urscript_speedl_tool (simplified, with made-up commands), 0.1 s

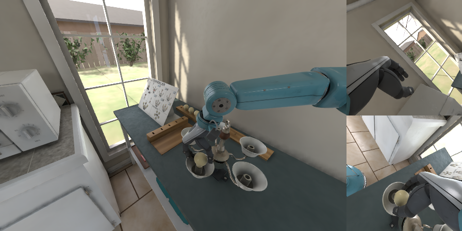R 93 336 257, 35 91 -23, -75 43 50, 53, tips 15 13 124, 21 81 126, 4 81 125. L -556 -169 221, -13 82 56, 19 57 -80, 30, tips 16 -24 124, 21 -69 125, 4 -69 125. Base. Head -13 32. Camera 531, 0 53 85, 100 0 0

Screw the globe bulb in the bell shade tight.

right: speedl(in_tool([0.013, -0.005, 0.001, 0.00, -0.89, -1.92]), a=5)
right: rq_move(114)
right: set_thumb([0.000, 0.000, 0.000])
right: set_index([0.000, 0.000, 0.000])
right: set_middle([0.000, 0.000, 0.000])
left: speedl(in_tool([0.000, 0.000, 0.000, 0.00, 0.00, 0.00]), a=5)
left: rq_move(176)
left: set_thumb([0.000, 0.000, 0.000])
left: set_index([0.000, 0.000, 0.000])
left: set_middle([0.000, 0.000, 0.000])
set_base([0.000, 0.000, 0.00])
set_head([0.00, 0.00])
